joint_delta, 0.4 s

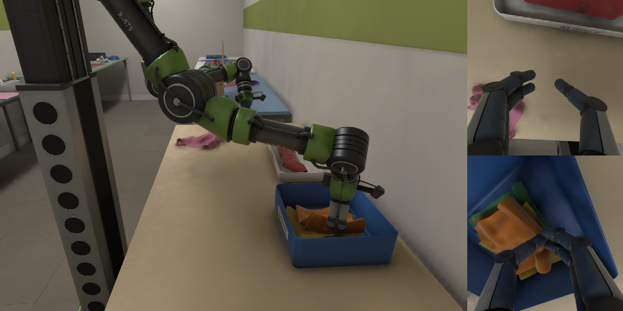R joints 19 29 52 41 -77 91, 635 -339 73, 0 0 -100, -47 -88 0, 0, tips 0 -8 144, 12 3 145, -12 4 146. L joints 18 1 101 41 -107 81, 470 272 131, 8 0 -100, 0 -100 0, 30, tips 0 24 146, 12 -23 147, -12 -23 147. Torso joints 732. Base. Camera 350 -926 524, 5 91 -40, 100 -5 0

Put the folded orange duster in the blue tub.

R506497504500495497512t500488501i500516501m500515501 Lt500500500i500500500m500499500 B500500500
